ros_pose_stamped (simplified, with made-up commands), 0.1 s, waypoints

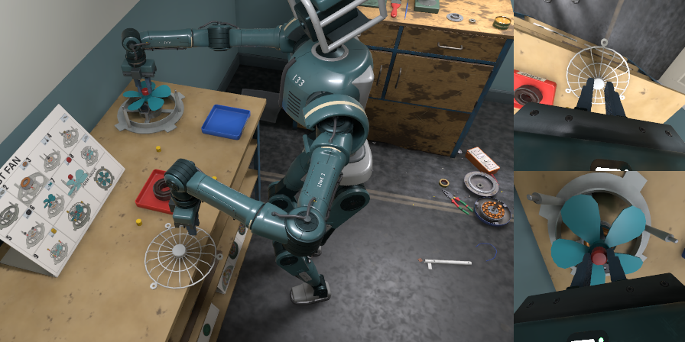R 638 -292 111, 0 -1 -100, -99 15 0, 27. L 428 366 149, 0 0 -100, 20 98 0, 20. Base. Camera 286 989 1065, -3 -66 -75, -100 7 -2
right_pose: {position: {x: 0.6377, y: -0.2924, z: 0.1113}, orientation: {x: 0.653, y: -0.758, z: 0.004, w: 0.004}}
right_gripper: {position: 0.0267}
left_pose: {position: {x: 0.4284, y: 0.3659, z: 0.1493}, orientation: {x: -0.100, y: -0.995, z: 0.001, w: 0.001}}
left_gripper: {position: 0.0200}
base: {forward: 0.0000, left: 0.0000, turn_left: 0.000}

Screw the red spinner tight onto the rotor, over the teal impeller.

right_pose: {position: {x: 0.6383, y: -0.2923, z: 0.1073}, orientation: {x: 0.354, y: -0.935, z: 0.004, w: 0.001}}
right_gripper: {position: 0.0004}
left_pose: {position: {x: 0.4290, y: 0.3662, z: 0.1491}, orientation: {x: -0.100, y: -0.995, z: 0.001, w: 0.001}}
